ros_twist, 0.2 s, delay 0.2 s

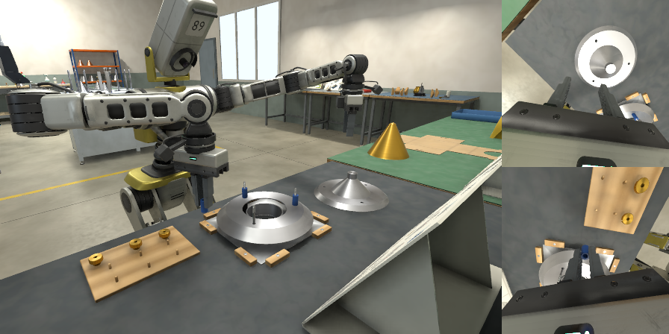R 452 -198 947, 0 0 -100, -96 -27 0, 14. L 523 362 1022, 0 0 -100, 58 -82 0, 53. Base. Camera 911 -529 1224, -65 69 -34, 73 68 -1

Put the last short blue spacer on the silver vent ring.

right_twist: {linear: {x: 0.123, y: 0.175, z: 0.062}, angular: {x: 0.00, y: 0.00, z: 0.00}}
right_gripper: {position: 0.000}
left_twist: {linear: {x: 0.000, y: 0.000, z: 0.000}, angular: {x: 0.00, y: 0.00, z: 0.00}}
left_gripper: {position: 0.053}
cmd_vel: {linear: {x: 0.000, y: 0.000}, angular: {z: 0.00}}
